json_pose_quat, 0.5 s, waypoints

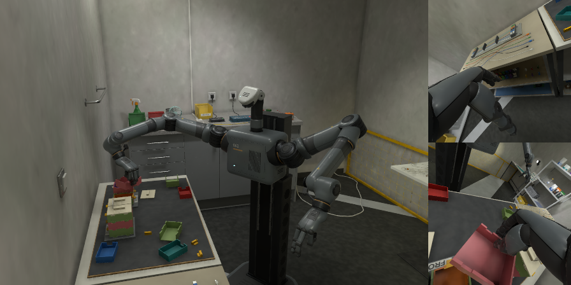R 514 -436 998, -1 1 -100, -15 99 1, 0, tips 17 40 123, 24 55 124, 6 54 124, -13 42 56. L 421 467 975, 0 0 -100, -100 9 0, 96, tips 17 13 122, 29 -106 123, 6 -107 125, -13 -40 67. Base. Camera 1412 898 1681, -72 -63 -29, -65 76 -1
{"right": {"position": [0.514, -0.436, 0.998], "rotation": [0.003, 0.076, -0.997, -0.003], "gripper": 0.000, "thumb": [0.017, 0.040, 0.123], "index": [0.024, 0.055, 0.124], "middle": [0.006, 0.054, 0.124], "ring": [-0.013, 0.042, 0.056]}, "left": {"position": [0.421, 0.467, 0.975], "rotation": [0.001, -0.676, 0.737, 0.002], "gripper": 0.096, "thumb": [0.017, 0.013, 0.122], "index": [0.029, -0.106, 0.123], "middle": [0.006, -0.107, 0.125], "ring": [-0.013, -0.040, 0.067]}, "base": [0.000, 0.000, 0.000]}

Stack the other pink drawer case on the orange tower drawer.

{"right": {"position": [0.539, -0.485, 0.974], "rotation": [0.003, -0.201, -0.980, -0.002], "thumb": [0.022, 0.071, 0.107], "index": [0.023, 0.038, 0.116], "middle": [0.006, 0.038, 0.115]}}
